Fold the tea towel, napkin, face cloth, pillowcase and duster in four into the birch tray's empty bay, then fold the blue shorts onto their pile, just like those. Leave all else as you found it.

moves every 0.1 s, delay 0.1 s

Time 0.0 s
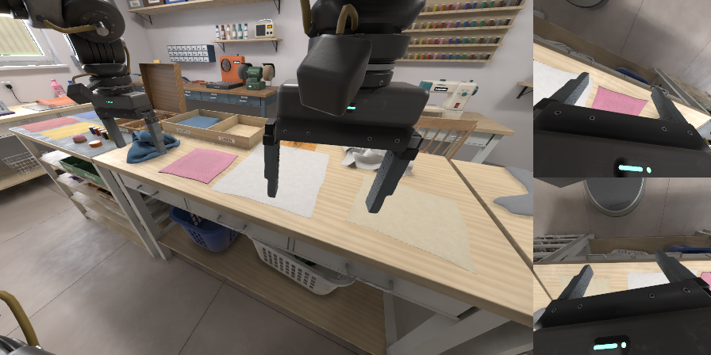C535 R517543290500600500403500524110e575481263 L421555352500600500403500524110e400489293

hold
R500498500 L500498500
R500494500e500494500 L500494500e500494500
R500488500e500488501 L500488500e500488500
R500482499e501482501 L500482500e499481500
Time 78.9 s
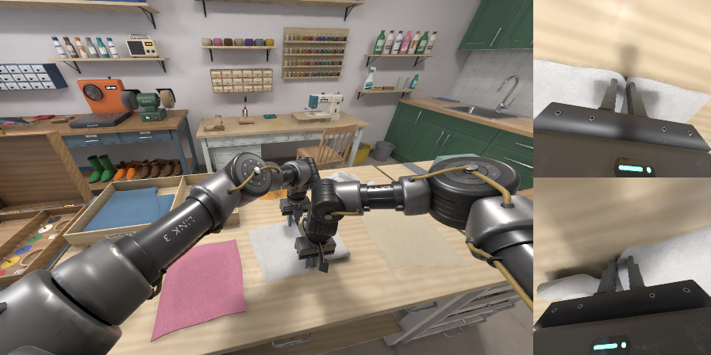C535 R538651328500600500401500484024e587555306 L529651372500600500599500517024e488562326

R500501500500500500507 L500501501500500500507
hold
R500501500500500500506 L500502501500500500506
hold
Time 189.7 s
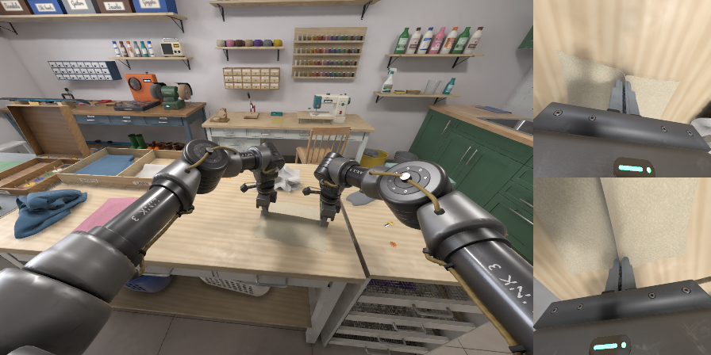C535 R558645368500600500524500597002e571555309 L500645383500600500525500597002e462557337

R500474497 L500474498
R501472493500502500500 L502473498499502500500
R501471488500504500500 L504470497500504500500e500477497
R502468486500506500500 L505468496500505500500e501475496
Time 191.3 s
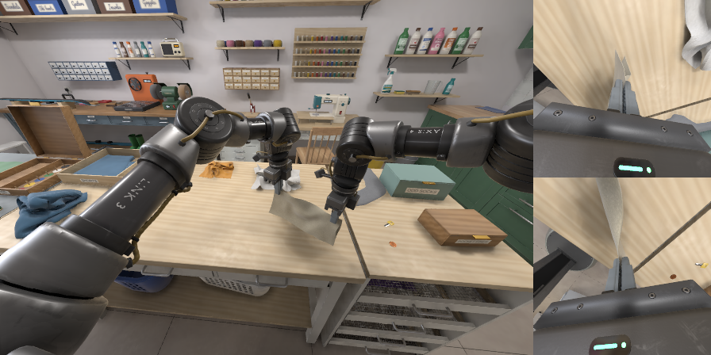C535 R556617344503600503569496572002e593528298 L515617383507600505569492572002e471536331

R496497478501517499500e504488494 L518497504503517498500
R496497478501517499500 L517496504503516497500
R495497478501517499500 L517497503503517497500
R494498481501517498500e497493497 L521499500502517496500
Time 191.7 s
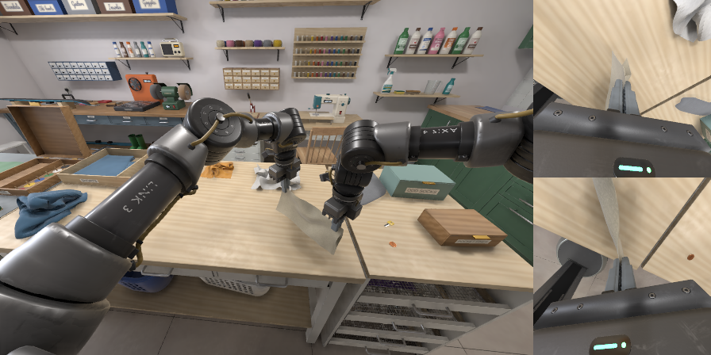C535 R554616336505600503582494556002e594525296 L521616384510599506582488556002e474536330

R493500484500517497500e489489498 L525500497502517495500
R492501486500517497500e486491500 L526501495501517494500
R491501487500518497500 L526501494501518494500
R491501486501518497500 L526501494501518494500
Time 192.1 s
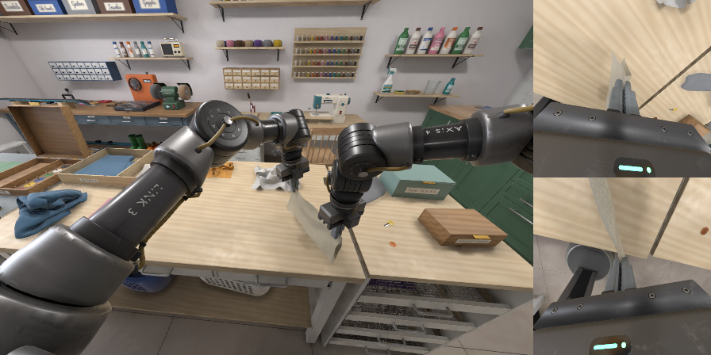C535 R552615330509600503593491536002e592522295 L531615383518598506592481535002e477537328

R492501487501518497500e487496502 L527501494502518494500
R493502486500517497500e485491500 L527501494502517493500
R492501486500517497500e484493501 L527501495502517493500
R491501486501518497500e488498502 L526501495501517493500
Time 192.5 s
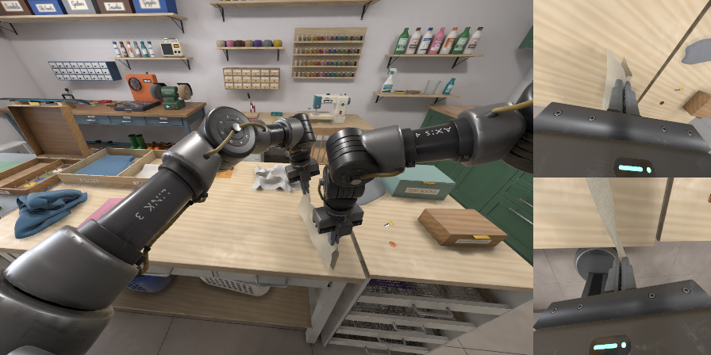C535 R548616324514599500599486509002e585519296 L542616380528596501596472509002e481541327

R492501488501517497500e489501503 L525501495501517494500
R496501492500511498500 L517501496501511496500
hold
hold
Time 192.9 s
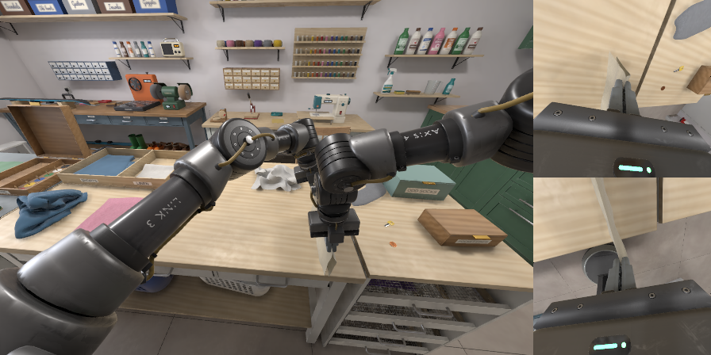C535 R545616320517599499598483491002e583520297 L551616379534594497594466491002e485544326

hold
hold
hold
hold
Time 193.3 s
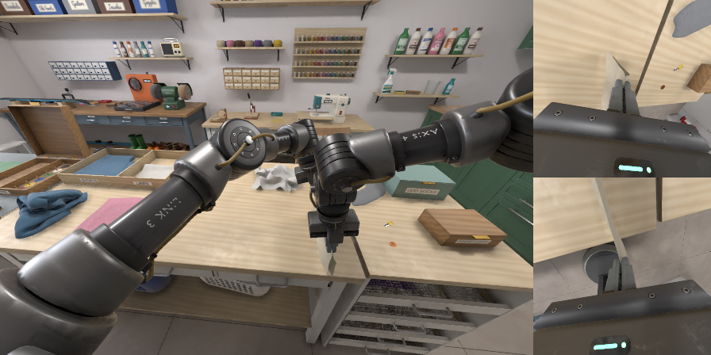C535 R545616320517598498598483490002e583520297 L551616379534594497593466491002e485544326

L501500501
hold
hold
hold
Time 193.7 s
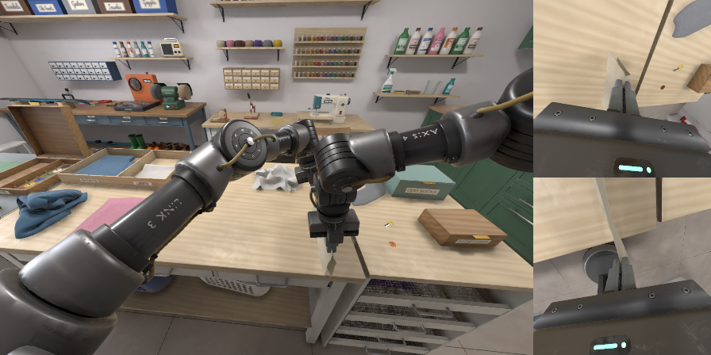C535 R545616320517598498598483490002e583520297 L551617379534594496593466491002e486545326

hold
hold
hold
hold
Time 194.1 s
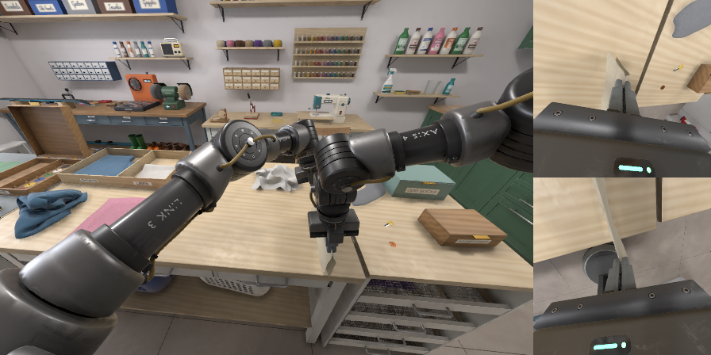C535 R545616320517598498598483491002e583520297 L551616379534594497593466491002e486545326

R499505499 L499504500
R498510499 L498509500
R497513500 L498513501
R497512501 L498513501
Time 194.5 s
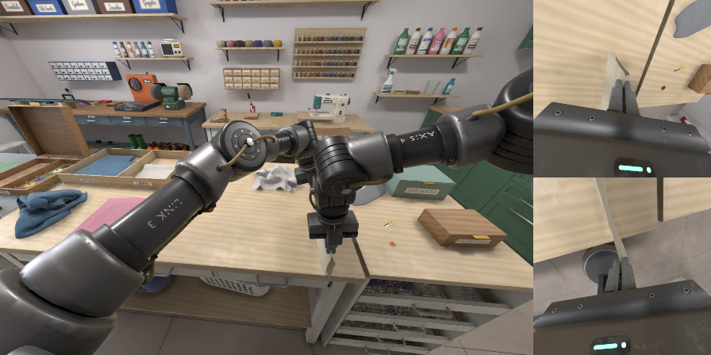C535 R545618320517598498598483491002e582521298 L551618379534594497593466491002e485545326

R498512500 L498512501
R497512499 L497512500
R493512499 L493511500
R488511500 L489511501500500499500
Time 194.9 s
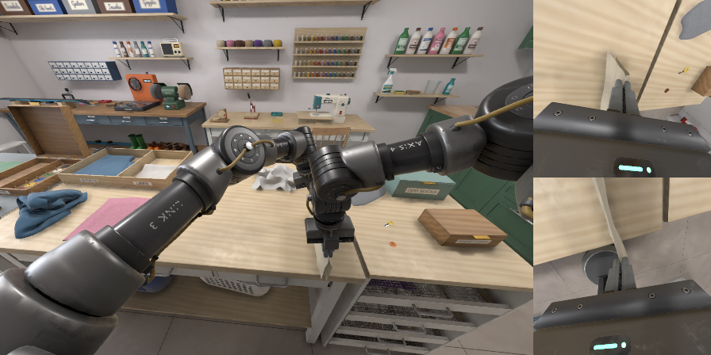C535 R544623320517598498598483491002e581525300 L550623379534594497593466491002e484548327

R485510501 L485510502500500498500
R484510502 L484510502500500498500
R485510501 L485510502500500498500
R486510501 L486510501500500498500
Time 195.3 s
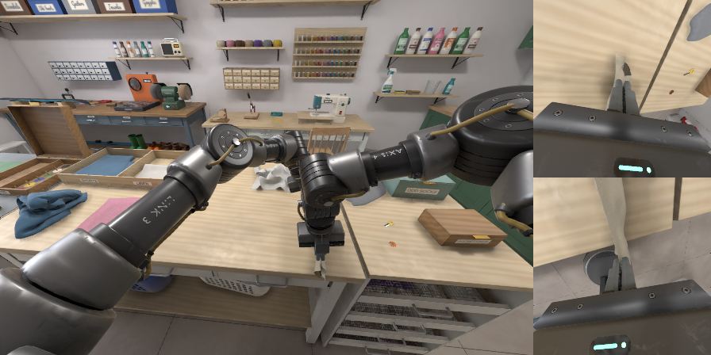C535 R539627320517598498598483491002e577528302 L545628379536593496593464491002e478548331

R486511500 L486511501500500498500
R486513500 L486512501500500498500
R486513501 L486513501500500498500
R486513501 L486513501500500498500
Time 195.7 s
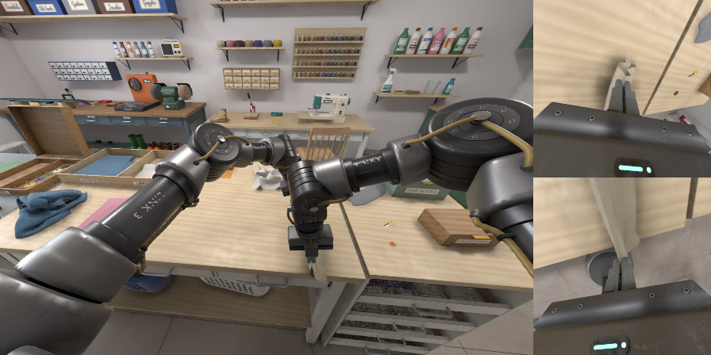C535 R533632321517598498598483491002e571532304 L539632380538592496592462491002e470549334

R486513501 L486513502500500498500
R486514500 L486513502500500498500
R486513501 L486513501500500498500
R486513501 L486513501500500498500
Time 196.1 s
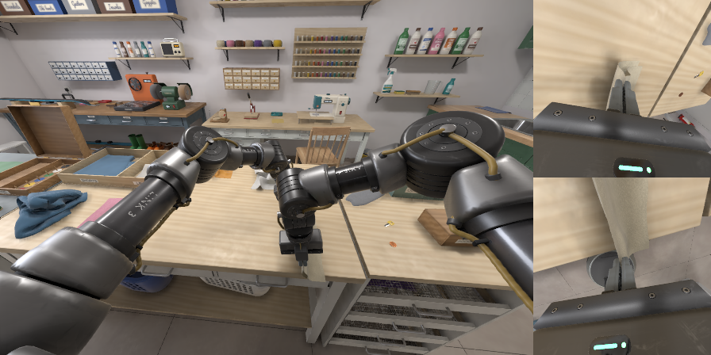C535 R527638321517598498598483490002e564538306 L533638381541591496591459491002e462552337

R486513501 L487513502500500498500
R486513500 L487513501500500498500
R487512500 L487512501500500498500
R487511501 L487511501500500498500
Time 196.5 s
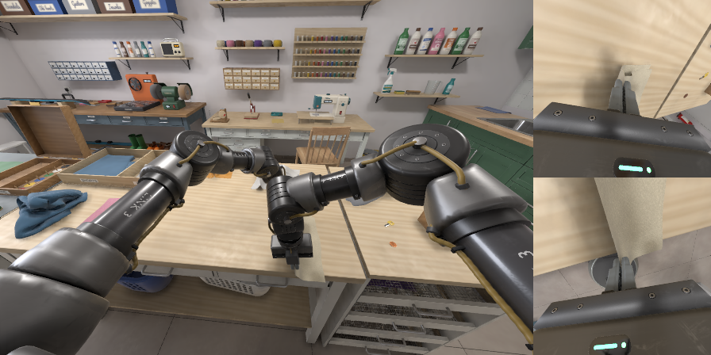C535 R522643322517598498598483491002e558543307 L527643381543590496590457491002e456556339

R487511500 L487510502500500498500
R487510501 L487510501500500498500
R487510500 L488510501500500498500
R488509500 L489510501
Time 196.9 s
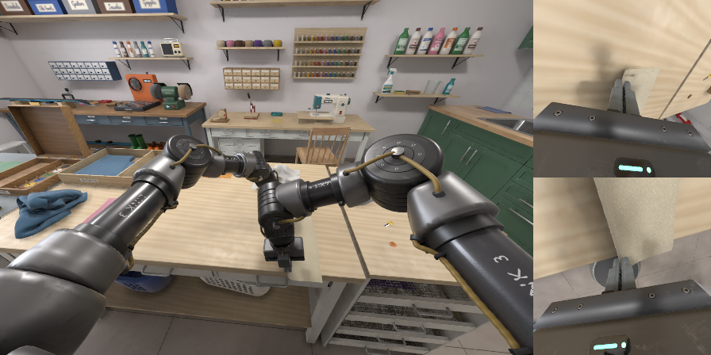C535 R517647322517598498598482491002e554546307 L523647381545589496589455491002e452558339

R492506500 L492506501500500499500
hold
hold
hold
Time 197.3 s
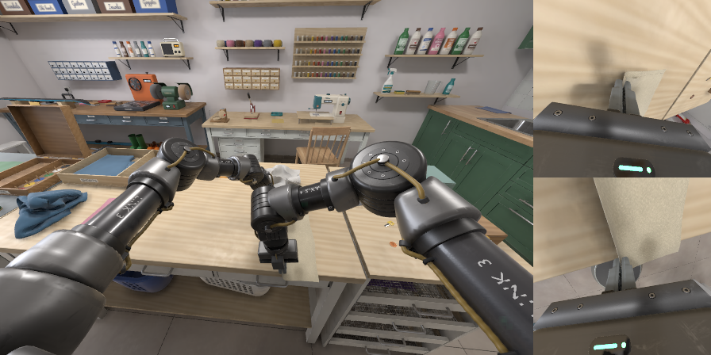C535 R514650323517598498598482491002e551548307 L520650382547588496588453491002e449559340

hold
hold
R499500499 L499500499
R499500497 L499500498
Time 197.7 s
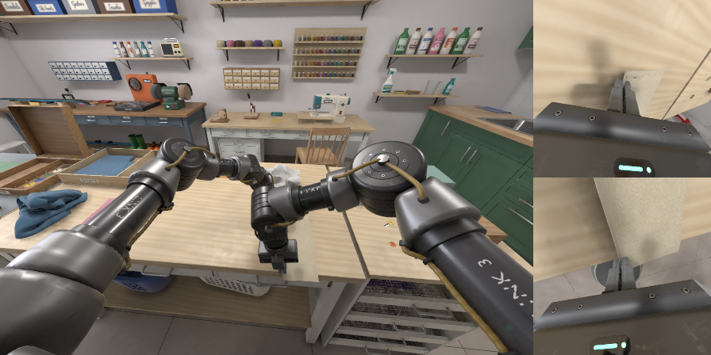C535 R514649323517598498598483491002e551548307 L520650382547588496588453491002e448559340

R498500496 L498500497
R498499496500500500510e497496499 L498499497500500500510
R497499498500500500506 L497498499500500500506
R497498499500500500510 L497498500500500500510
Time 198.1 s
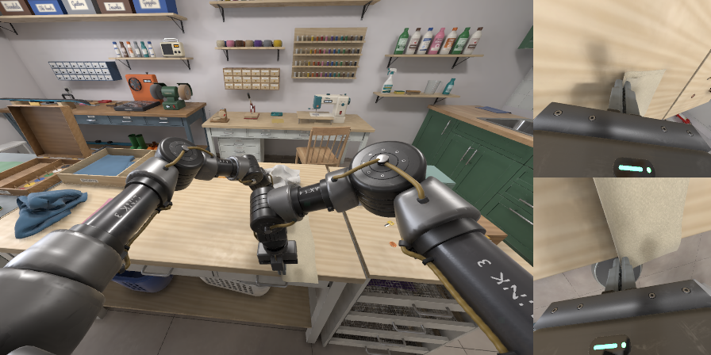C535 R513649322517598498598483491003e550547307 L519650381547588496588453491002e447559340

R496497500 L496498500
R497497501500500500512 L497498500500500500512
R497497501 L497497500
R497497500500500500507 L497497500500501500507
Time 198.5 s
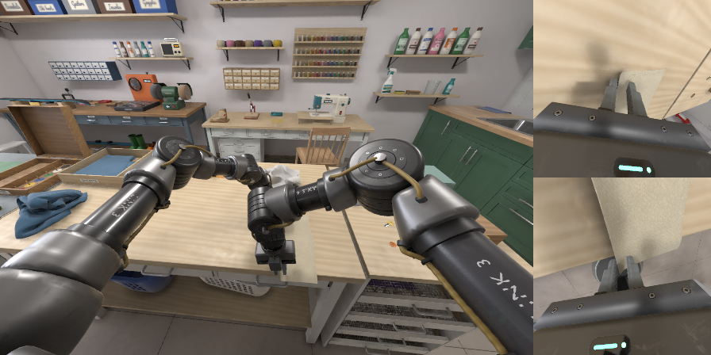C535 R512649322517598498598483491018e549547307 L518649381547588496588453491018e446558340

R497497500 L496497500
R496497500500501500505 L496497500500500500505
R495491501500501502500 L495491500500499502500
R494485501501500503505 L494485501500500504505e498491500
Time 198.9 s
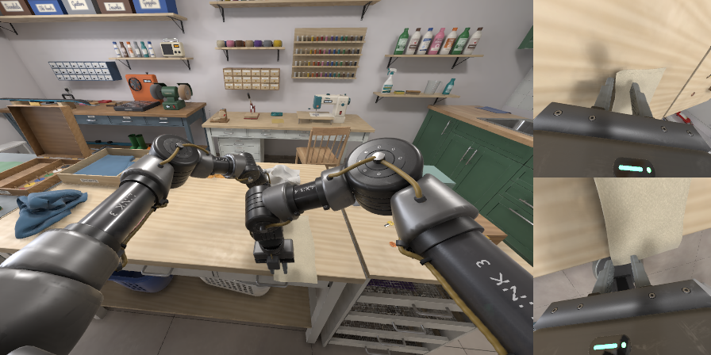C535 R510647322517598498598483490030e548546306 L516648381547588495588453491030e444556340

R494481500501500504500 L494481500500500505500
R494481499500500504505 L494481499500500505505
R493481500500500505500 L494481500500500505500
R494483501500500504500 L494482501500500505500
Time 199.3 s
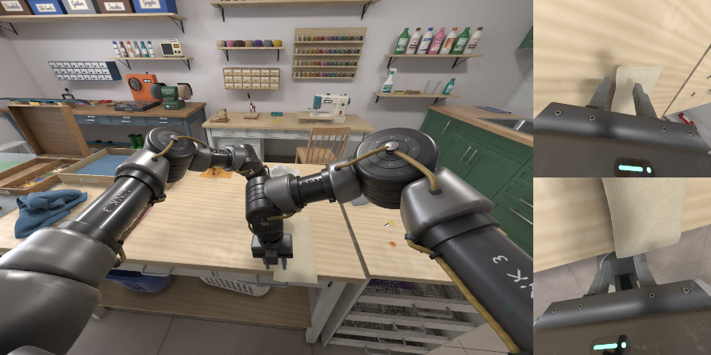C535 R508641322512599499599487490040e550542306 L514641381542591496590458491040e444552340

R496488501 L496488501
R499495500500500501500
hold
hold
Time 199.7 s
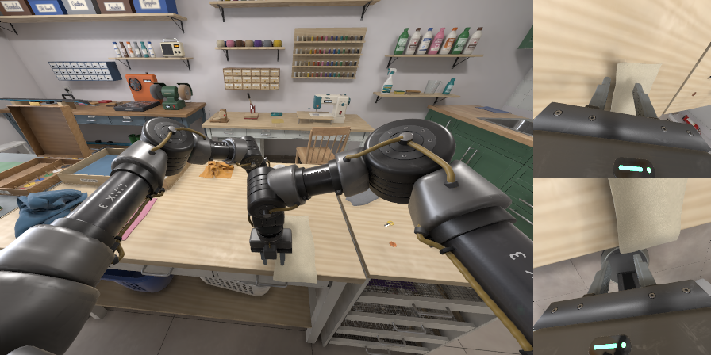C535 R507636322509600499599491490040e552539306 L512636382538593496592462491040e445548339

hold
hold
R500500499
L500499499
hold
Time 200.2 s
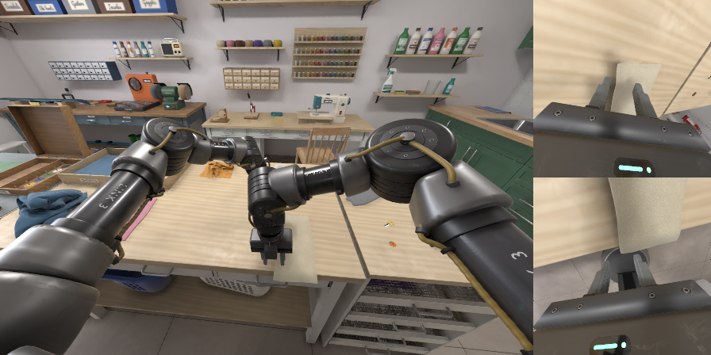C535 R507636322508600499599491490040e553539306 L512636382538593496592462491040e445548339

L500500499
R500500500
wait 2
R511496500503507501503 L498495497499496501503
R523491499505514502505 L495490494498491501505
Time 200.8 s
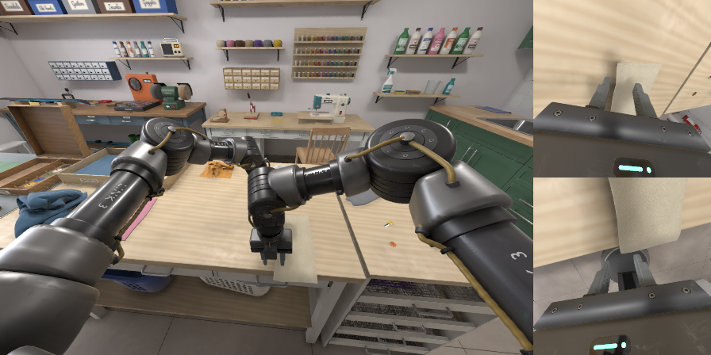C535 R507636322508600499599491490040e553539306 L512636381538593496592462491040e445548339

R531488499506518503500 L494487492497488500500
R531488498506519503503 L495487491496488500503
R529488499506519503500 L493488491496488500500
R528488499506519503503 L493488492496488500503
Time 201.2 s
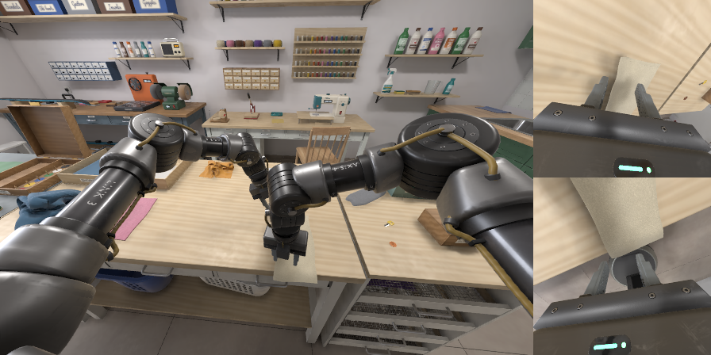C535 R517632322506600505595496468048e566537306 L510632379538593498593463505048e439545339

R529488499506519503500e533490494 L492489492497488500500
R530488499507519503503e531488492 L494488492497488500503
R531488499507518502500 L494488492496488500500
R530488499506518502503 L494488492496488500503
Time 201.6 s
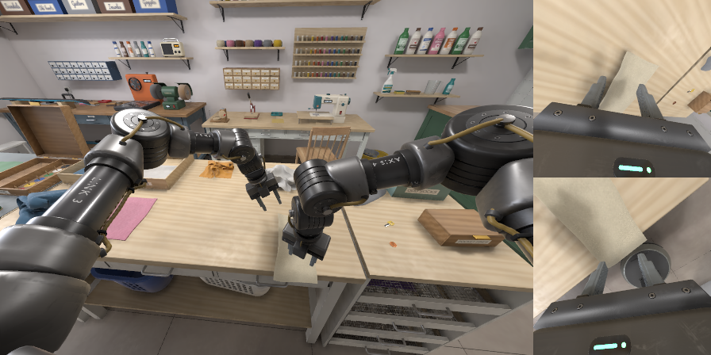C535 R528628321504599513583504445054e580533303 L507628375538593500590463522054e434542338

R529489499506519503500 L493488492496488500500
R529489499506519503503e525487488 L493488492497489500503
R529488499506519503500e523485487 L494488492497489500500
R527488500506518503500e522487487 L495489491497488499500
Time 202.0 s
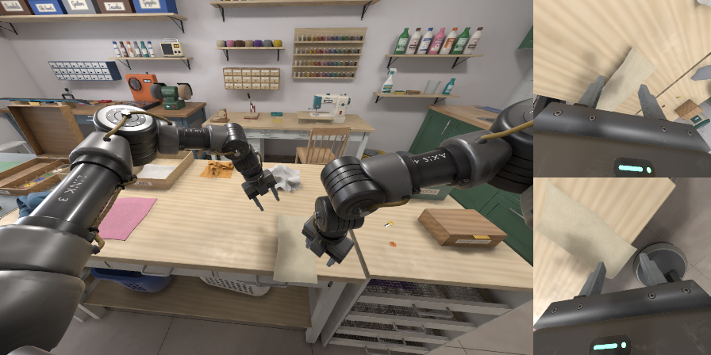C535 R540623321504598521566513426060e591529299 L505623372538593501585465539060e428540337

R517493505507515506500 L498494489499487496500
R507499511509512510500 L502499488503487494500
R500502515510510512500 L504502487505487492500
R499502515510510512500 L505502486505487492500e479506497
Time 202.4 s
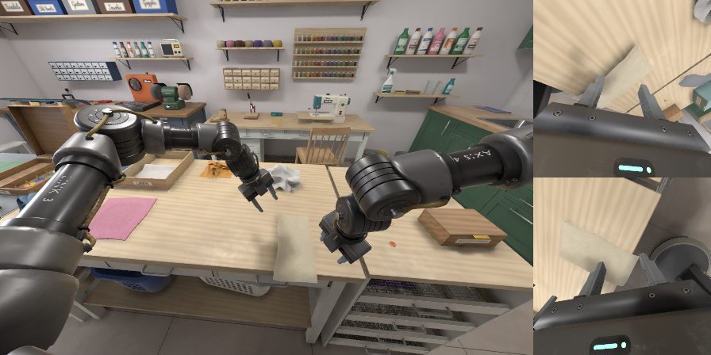C535 R547620323502595530547526415060e600527295 L504620368541591508575461553060e421540337

R499502515510510513500 L505502485505487491500
R498501514510510513500 L505501485505487491500
R499502514510510513500 L505502486505487492500
R499502515511510512500 L506502486505486492500
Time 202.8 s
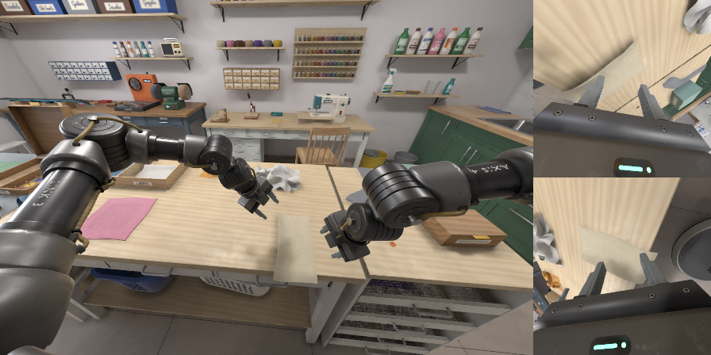C535 R547621329491590543529544415060e609533293 L506621363549584522559449562060e414544336

R499502515511510512500 L505502486505486492500
R499502515510510513500 L505502486505487491500
R498502514510510513500 L505502486505487491500
R499502515510510513500 L505502486505487492500
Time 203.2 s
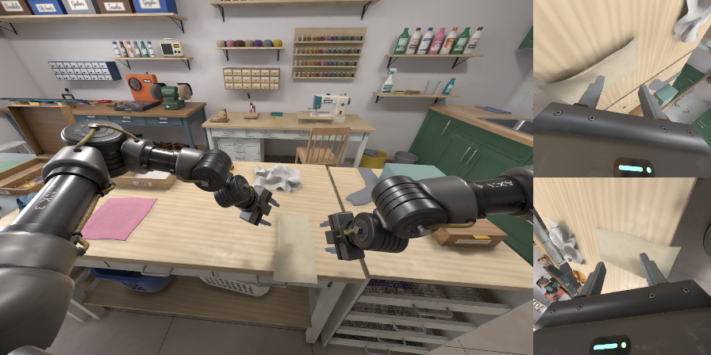C535 R547622335483580558508559420060e615541292 L508622357552577537541439568060e412548336

R498501515511510513500e512522496 L506502485505486492500
R499501514510509512500e512523495 L505501487505487492500
R500501508507506507500e507516496 L504501491504492495500
R500500503503503503500e503509499
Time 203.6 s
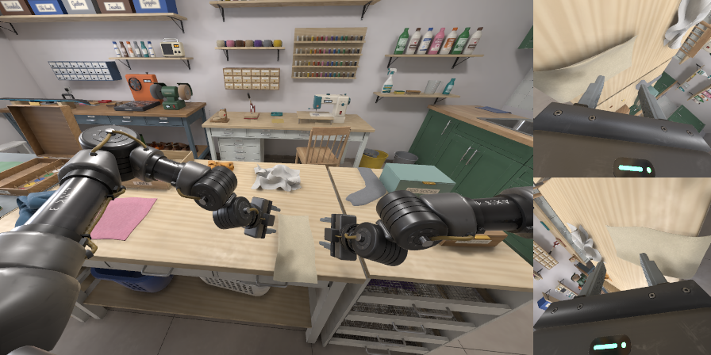C535 R546622341479567572485570430060e620552290 L510622351552566553518430569060e419551338

hold
hold
hold
hold
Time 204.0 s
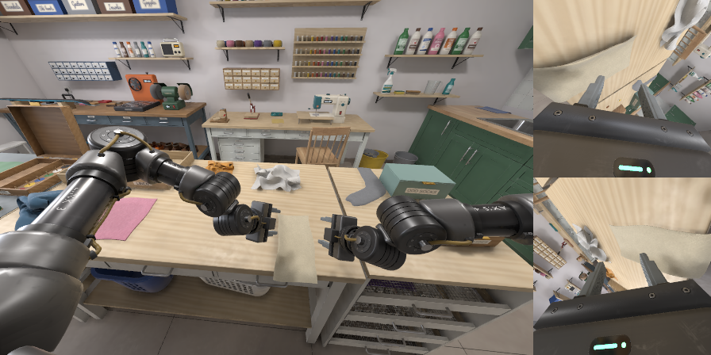C535 R546623341480565573483571432060e621553290 L510623351552566555517429569060e420551338

R501500500 B499500500
B491500500
B477500500
L499498497 B461500500
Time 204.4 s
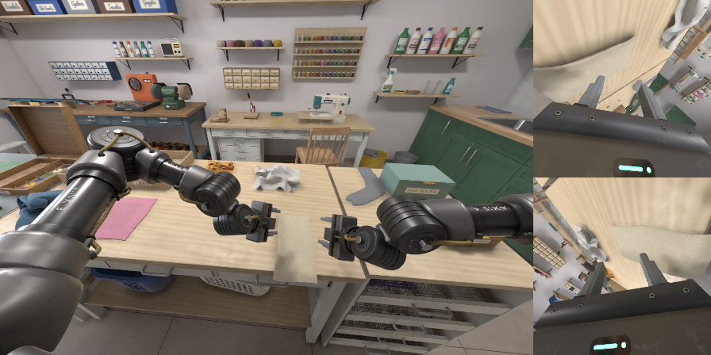C535 R546623341479566573483571431060e620553289 L510623350552566554517430569060e420551337

B450500500
B445500500
B446500500
B454500500
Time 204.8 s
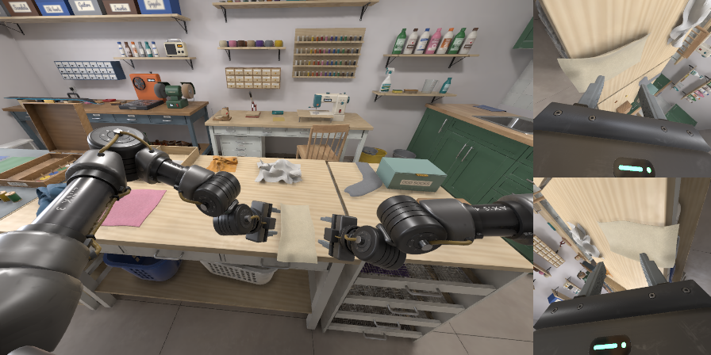C535 R546622342479565573483571432060e621553290 L510623351552566555517429569060e420551339

B468500500
B484500500
hold
hold
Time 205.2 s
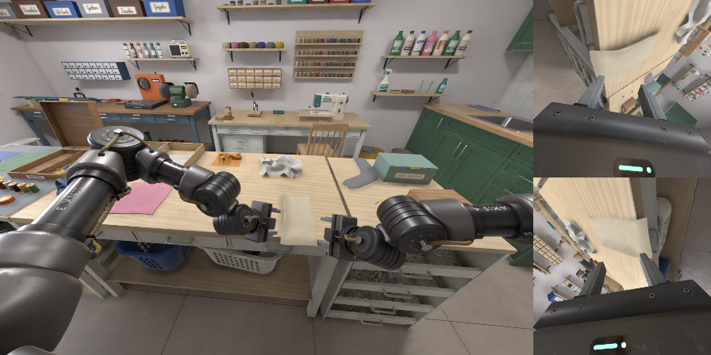C535 R547622342480565573483571432060e621553291 L510622351552565555517429568060e420551340

hold
hold
hold
hold
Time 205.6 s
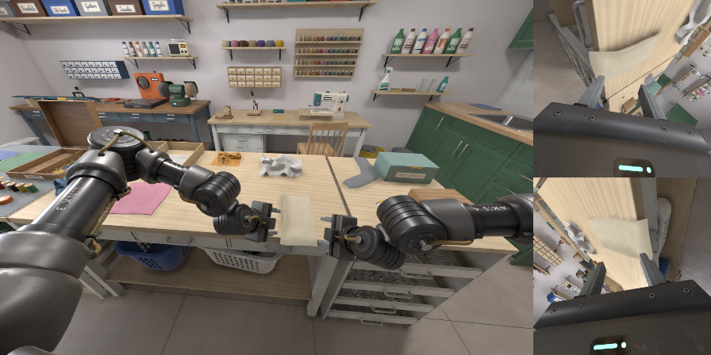C535 R546623342479565573483571432060e621553290 L510623351552566555517429569060e420551338

Le497508500
Le495517501
R499502500500499500500 L501502499e497520501
R496512499502495501500 L508512494502497499500e516522503
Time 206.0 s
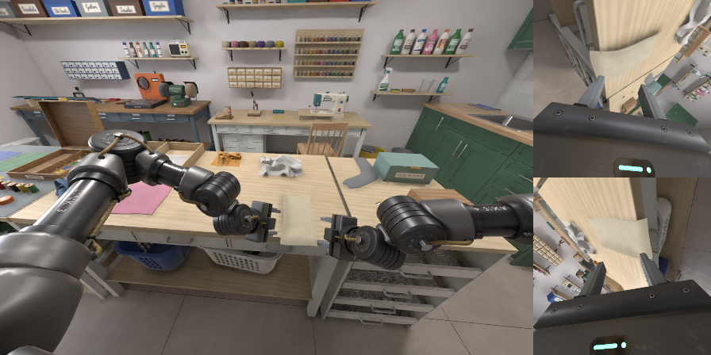C535 R546623341479565573483571432060e620553290 L510623351552566554517429569060e419554338

R494523499505490501500 L518523488505494497500e540523506
R496530500507488502500 L525531484506492497500e562522507
R498531501507488502500 L526530484506492496500e567522504
R499528502507492501500 L517527491506495497500e541524500
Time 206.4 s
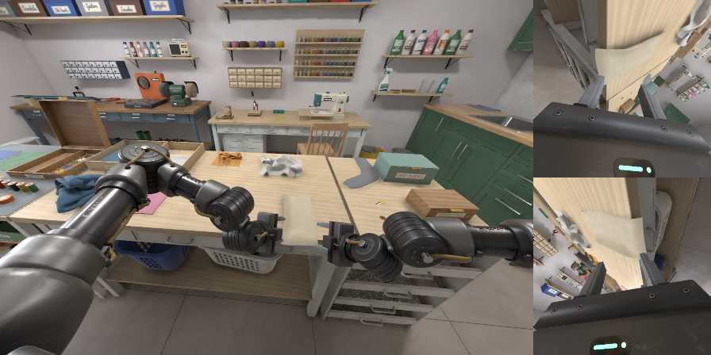C535 R544632341469561573491575434060e630574281 L517632346550561562509425566060e438565340

R498525503507496500500 L506526498506499498500e509517499
R497524505506499500500 L498525504505500499500e495502500
R498524505505500500500 L497524505505500500500e509487500
R501523505505500500500 L500522505505500500500e530475499
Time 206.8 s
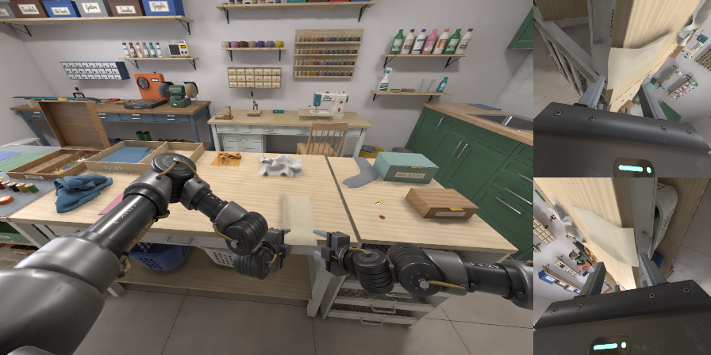C535 R544641343465555576494579439060e632586276 L520641345549555567506421561060e441569340

R503521503505500500500 L502519504504500500500e538477497
R502515502504500500500 L501514504503500500500e532486497
R500511502503500500500e498509497 L501512501502501499500e512505498
R498510503502500500500e497511497 L501511500e488529502
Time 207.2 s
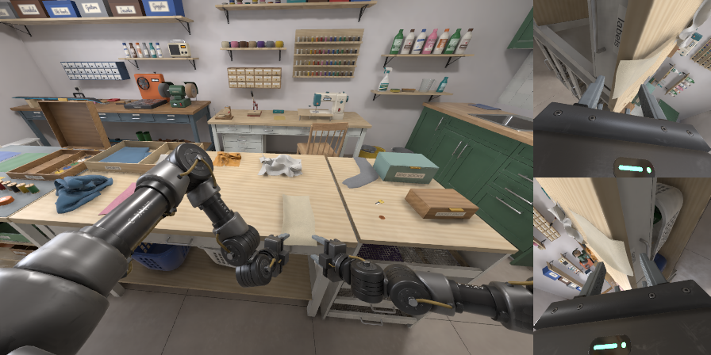C535 R544649344466551579494583444060e630596273 L519649347549551571506417556060e452562340

R499511503502500500500 L498510503502500499500e473545499
R499510502502500500500 L499509504e476547498
R501509503502500500500 L499508506503500500500e481540495
R501505509 L502504510e477531495
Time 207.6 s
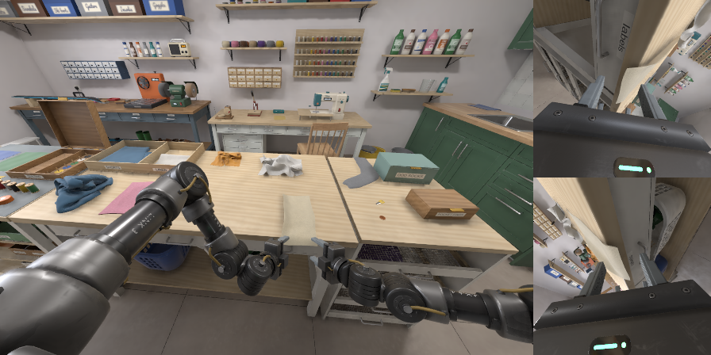C535 R544653345466549580494584446060e630600271 L520654347550549571505416554060e446577339

R501502514 L502501516e468527494
R500499518 L501499519e468522494
R501500518 L500500519e471519493
R502500518 L501499518e478517493
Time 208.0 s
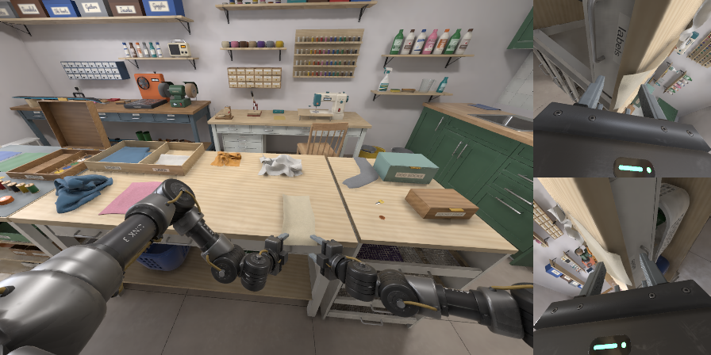C535 R544655350466548581494585447060e628600273 L520655353549548573505415553060e434588337

R502499515500500500494 L502499516500500500494
R501497508 L501497508
R500495501500500500488 L500495502500500499492
R501493498 L500494497
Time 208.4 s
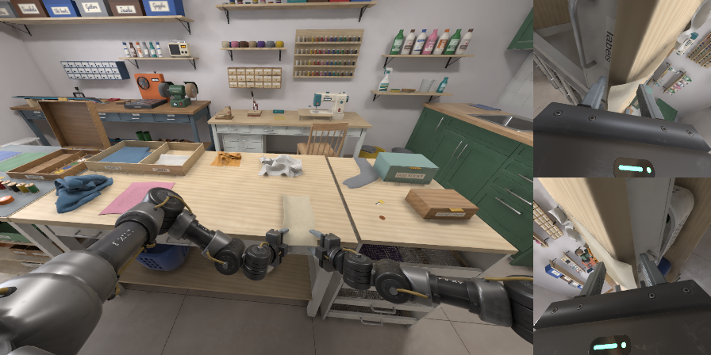C535 R545655356466548581495585447054e626599276 L521655358549548573505415553054e428593335

R501493498500500500494 L500494497500500500494
R500493498 L500495497
R499494498500500500494 L500495498500500500494
R499496498 L500496498
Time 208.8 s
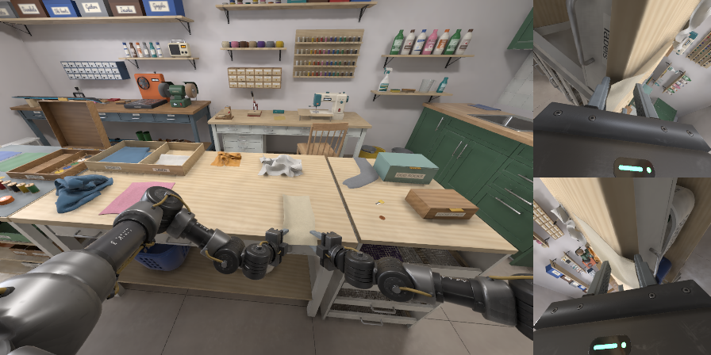C535 R545652355466548581494585447042e627598276 L521652358550548572505415553042e427592335

R500497498500500500495 L500496498500500500495
R500497498 L500496498
R500497498500500500495 L500496499500500500495
R499497498 L500496499
